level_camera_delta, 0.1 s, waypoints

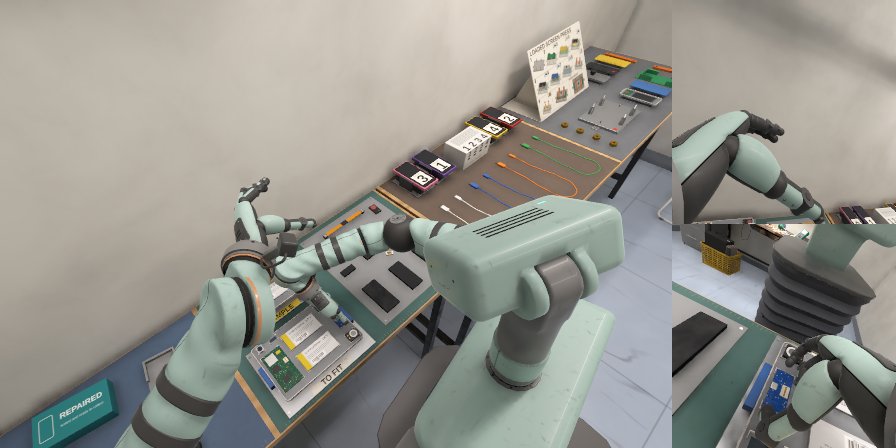R -60 899 509, 25 93 26, 56 8 -82, 35, tips 14 7 94, 15 72 95, 5 36 57. L -102 378 397, 54 37 75, 73 24 -64, 81, tips 13 10 103, 18 -89 104, 3 -89 105. Base. Camera 942, -5 73 68, 100 7 0

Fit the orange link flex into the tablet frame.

R503489530507526522501t500499500i500500500m500501504 L501500501500500500500 B500500500
